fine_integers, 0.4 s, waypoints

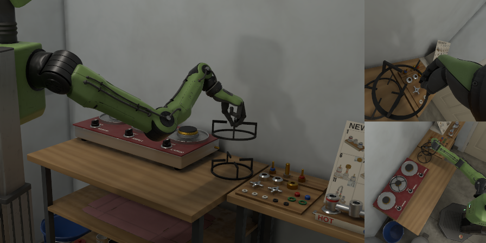R 527 -592 1030, 3 -14 -99, 21 -97 14, 0, tips 15 39 123, 23 53 125, 6 53 124, -10 43 56. Base. Camera -1121 -946 1559, 90 30 -30, 33 -95 2
52668,-59229,103040,29841,3252,258,0,1538,3923,12271,2345,5310,12500,611,5306,12405,-1006,4325,5555,0,0,0

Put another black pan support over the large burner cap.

52810,-58946,103169,29828,3254,291,0,2479,8809,8579,1663,2464,10771,377,2799,10699,-1005,4333,5558,7,0,2056
